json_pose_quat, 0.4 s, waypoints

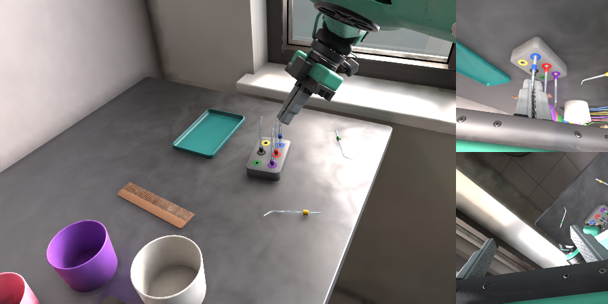R 576 44 381, 0 0 -100, 0 100 0, 110. L 736 289 91, 0 61 -80, -100 0 0, 3. Camera 208 569 479, 76 -22 -62, -35 -93 -10
{"right": {"position": [0.576, 0.044, 0.381], "rotation": [0.001, 0.000, -1.000, 0.001], "gripper": 0.110}, "left": {"position": [0.736, 0.289, 0.091], "rotation": [0.226, -0.671, 0.669, 0.226], "gripper": 0.003}}

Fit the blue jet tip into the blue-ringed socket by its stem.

{"right": {"rotation": [0.001, 0.000, -1.000, 0.000]}, "left": {"position": [0.736, 0.289, 0.082], "gripper": 0.000}}
